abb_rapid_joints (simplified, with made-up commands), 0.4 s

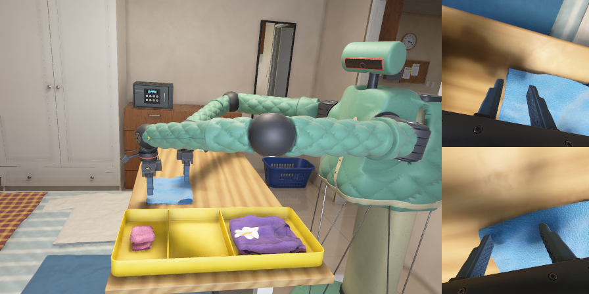R joints 91 41 -98 103 -92 82 -117, 780 -150 42, 0 0 -100, 1 100 0, 70. L joints 96 20 -107 73 102 -79 -128, 924 34 58, -6 1 -100, 3 -100 -1, 36. Torso joints 621. Base. Camera 862 1107 546, -17 -95 -28, -98 16 7
T_ROB_R: MoveAbsJ [90.6,41.0,-98.4,103.0,-92.0,81.5,-117.5], v10, fine, tool0;
T_ROB_R: g_MoveTo 69.7;
T_ROB_L: MoveAbsJ [96.4,19.8,-107.0,73.2,102.1,-79.4,-127.6], v10, fine, tool0;
T_ROB_L: g_MoveTo 36.0;
Set_torso [620.6];
Set_base [0.0,0.0,0.0];

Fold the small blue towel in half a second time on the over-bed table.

T_ROB_R: MoveAbsJ [90.0,40.9,-98.6,103.0,-92.6,81.0,-117.3], v20, fine, tool0;
Set_base [0.0,0.2,0.0];
